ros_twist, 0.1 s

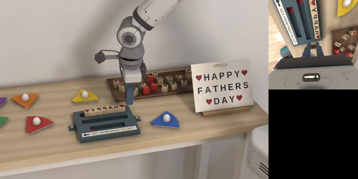R 491 369 76, 12 -3 -99, 94 -32 12, 19. Base. Camera -492 886 743, 76 -41 -50, -47 -88 1

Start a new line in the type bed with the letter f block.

twist: {linear: {x: -0.024, y: 0.069, z: -0.033}, angular: {x: -0.10, y: -0.01, z: 0.32}}
gripper: {position: 0.000}
cmd_vel: {linear: {x: 0.000, y: 0.000}, angular: {z: 0.00}}
